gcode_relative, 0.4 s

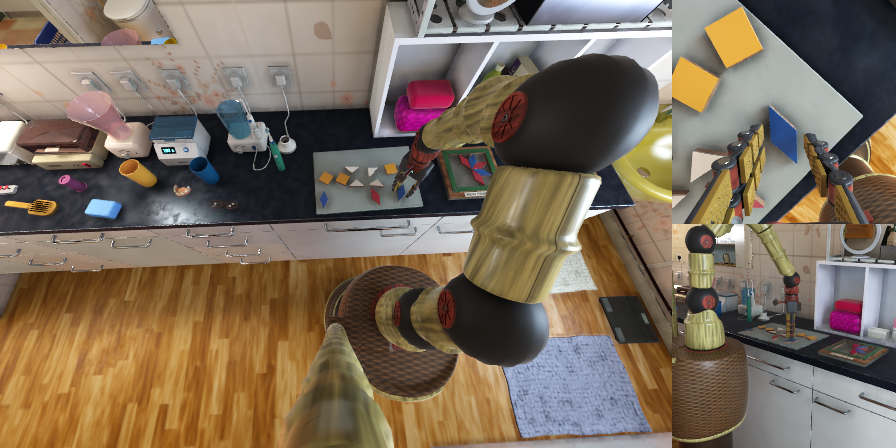R 491 -24 50, 0 0 -100, -60 -80 0, 44. Camera 32 196 812, 36 3 -93, 9 -100 0

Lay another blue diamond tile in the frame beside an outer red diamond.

G91 G1 X0.2 Y-0.1 Z-8.1
